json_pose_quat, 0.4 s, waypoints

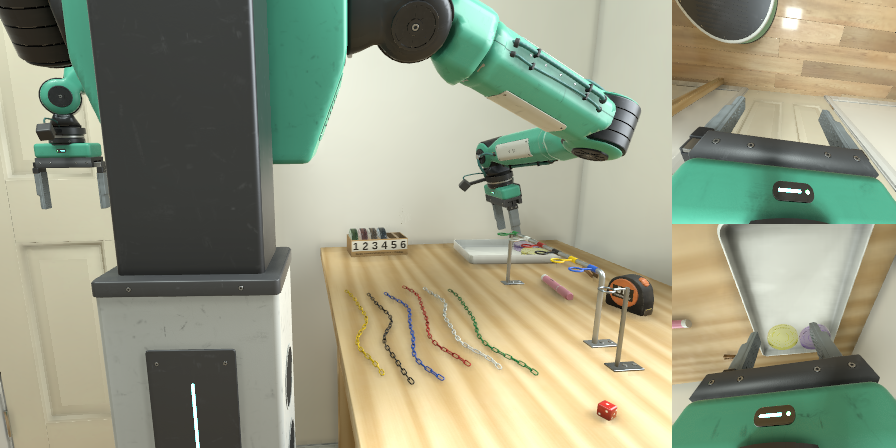R 549 -615 83, 2 -25 -97, 100 8 0, 73. L 315 388 202, 0 0 -100, 0 100 0, 110. Base. Camera -571 -141 333, 98 -1 -20, -1 -100 -1
{"right": {"position": [0.549, -0.615, 0.083], "rotation": [0.092, 0.674, 0.728, -0.085], "gripper": 0.073}, "left": {"position": [0.315, 0.388, 0.202], "rotation": [0.001, 0.000, -1.000, -0.001], "gripper": 0.110}, "base": [0.000, 0.000, 0.000]}

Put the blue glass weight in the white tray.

{"right": {"position": [0.578, -0.500, 0.111], "rotation": [-0.074, 0.671, 0.735, 0.065]}}
